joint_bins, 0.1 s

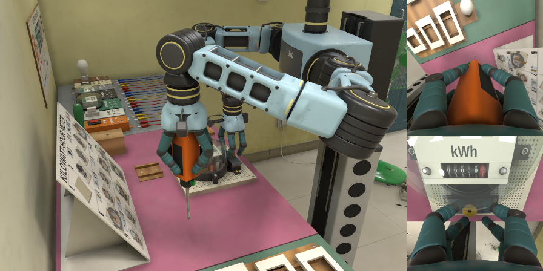R joints 93 17 -107 124 -97 75 1, 281 -2 63, 0 0 -100, 28 -96 0, 26, tips 19 -22 131, 19 20 131, -19 20 131, -19 -20 131. L joints 100 75 -80 102 -84 108 23, 437 390 259, 0 0 -100, 100 -9 0, 19, tips 19 17 130, 19 -18 130, -19 -17 130, -19 17 130. Torso joints 674. Base. Camera 447 973 612, -7 -89 -45, -100 8 -1

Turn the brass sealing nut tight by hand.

127 123 129 125 128 129 130 36 128 129 128 128 128 128 128 128 128 128 128 128 128 128 128 128 128 128 128 10 128 128 128 128 128 128 128 128 129 128 128 129 128 128 128 128
